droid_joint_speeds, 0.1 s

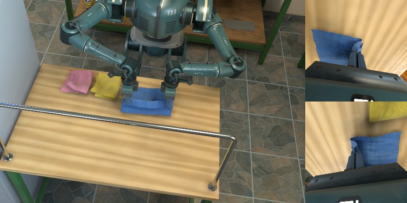R joints 97 31 -102 105 87 -78 -16, 456 -94 880, 12 1 -99, -99 0 -12, 2. L joints 75 32 -76 108 73 -97 -18, 442 97 880, 12 0 -99, 99 -1 12, 2. Torso joints 333. Base. Camera 1479 34 2210, -61 -1 -79, -10 99 7

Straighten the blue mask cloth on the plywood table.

[0.01, 0.09, -0.02, 0.36, -0.16, 0.01, 0.28, 1.00, -0.06, 0.07, -0.02, 0.33, -0.05, -0.03, 0.24, 1.00, 0.000, 0.000, 0.000, 0.00]
